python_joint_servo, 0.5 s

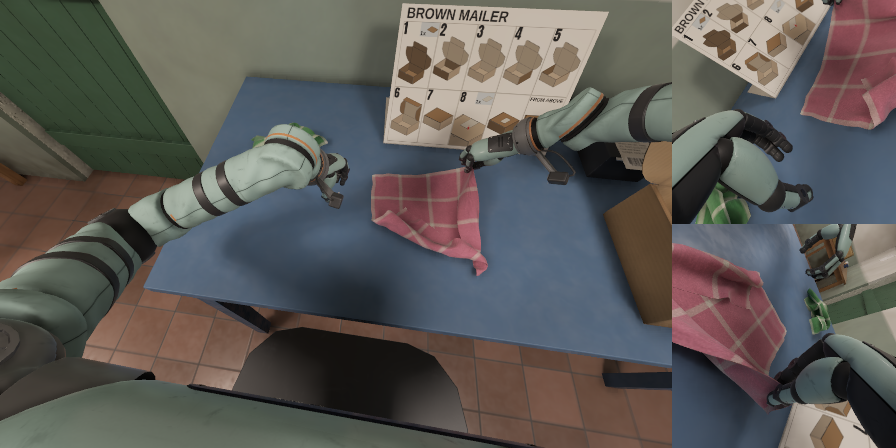R joints 103 57 -129 83 -6 32 51, 563 -212 86, 30 0 -95, -1 100 0, 0, tips 11 35 106, 17 43 106, 2 42 107. L joints 44 36 -43 117 61 -101 76, 464 73 90, -1 -1 -100, -93 36 1, 38, tips 13 -14 104, 18 -65 105, 3 -65 106. Torso joints 253. Base. Head 9 54. Camera 123 10 562, 48 9 -87, 15 -99 -2
right.servo_j([1.790, 0.996, -2.252, 1.446, -0.110, 0.562, 0.896])
right.gripper.move(0.000)
right.move_thumb(0.011, 0.035, 0.106)
right.move_index(0.017, 0.043, 0.106)
right.move_middle(0.002, 0.042, 0.107)
left.servo_j([0.769, 0.620, -0.758, 2.050, 1.060, -1.766, 1.326])
left.gripper.move(0.038)
left.move_thumb(0.013, -0.014, 0.104)
left.move_index(0.018, -0.065, 0.105)
left.move_middle(0.003, -0.065, 0.106)
torso.move(0.253)
base.move(0.000, 0.000, 0.000)
head.move(0.149, 0.948)

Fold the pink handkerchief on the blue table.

right.move_thumb(0.014, 0.052, 0.100)
right.move_index(0.016, 0.033, 0.102)
right.move_middle(0.004, 0.035, 0.104)
left.servo_j([0.851, 0.401, -0.791, 1.842, 0.945, -1.980, 1.660])
left.move_index(0.018, -0.064, 0.105)
